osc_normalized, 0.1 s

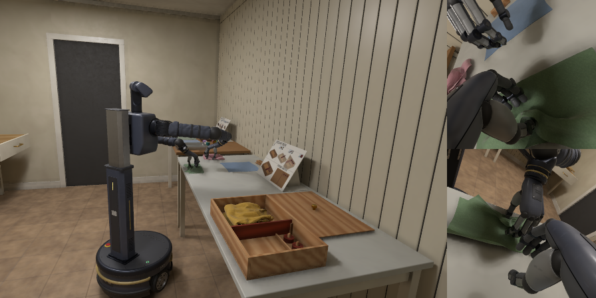R 507 -320 92, -5 13 -99, -34 93 14, 34, tips 15 23 124, 21 71 125, 4 71 126, -12 72 121, -28 74 109. L 439 -207 21, 4 -3 -100, -79 62 -5, 30, tips 15 -24 124, 21 -70 125, 4 -70 125, -13 -69 122, -27 -71 110. Base. Camera -1277 -1357 605, 87 45 -21, 46 -88 4

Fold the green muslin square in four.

[0.000, 0.000, 0.000, 0.000, 0.000, 0.000, 0.30, 0.000, 0.000, 0.000, 0.000, 0.000, 0.000, 0.000, 0.000, 0.000, 0.000, 0.000, 0.000, 0.000, 0.000, 0.000, 0.000, 0.011, 0.030, 0.000, 0.000, -0.007, 0.37, 0.000, 0.000, 0.000, 0.000, 0.000, 0.000, 0.000, 0.000, 0.000, 0.000, 0.000, 0.000, 0.000, 0.000, 0.000, 0.000, 0.000, 0.000]
